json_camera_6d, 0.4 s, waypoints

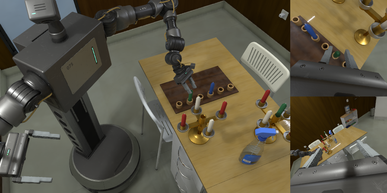R -260 170 672, 97 13 21, -1 87 -49, 110. L 264 -43 1362, 55 77 33, -63 63 -45, 40. Camera 1195, -6 -62 -78
{"right": {"position": [-0.260, 0.170, 0.672], "rotation": [0.244, -0.469, -0.849, -0.010, 0.874, -0.486], "gripper": 0.110}, "left": {"position": [0.264, -0.043, 1.362], "rotation": [0.558, -0.044, -0.829, -0.625, 0.634, -0.455], "gripper": 0.040}}

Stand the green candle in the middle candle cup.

{"right": {"position": [-0.260, 0.171, 0.672], "rotation": [0.244, -0.469, -0.849, -0.011, 0.874, -0.486], "gripper": 0.110}, "left": {"position": [0.266, -0.020, 1.390], "rotation": [0.557, -0.044, -0.829, -0.626, 0.634, -0.454], "gripper": 0.040}}
